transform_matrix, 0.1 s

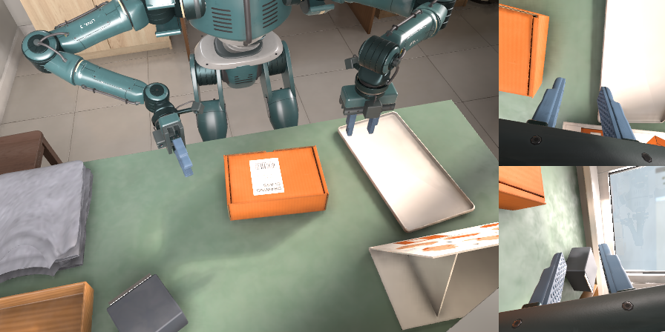R 479 -213 895, 93 24 -29, 27 9 96, 40. L 483 206 930, 0 0 -100, 9 100 0, 40. Base. Camera 1078 -139 1617, -62 8 -78, 18 98 -5
right matrix: -0.260 0.273 0.926 0.479 0.965 0.092 0.244 -0.213 -0.019 0.958 -0.288 0.895; gripper: 0.040
left matrix: -0.996 0.085 -0.001 0.483 0.085 0.996 0.000 0.206 0.001 0.000 -1.000 0.930; gripper: 0.040
base: 0.000 0.000 0.000

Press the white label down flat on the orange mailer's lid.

right matrix: -0.280 0.273 0.920 0.482 0.960 0.098 0.263 -0.222 -0.018 0.957 -0.290 0.895
left matrix: -0.996 0.085 -0.001 0.483 0.085 0.996 0.001 0.213 0.001 0.001 -1.000 0.930
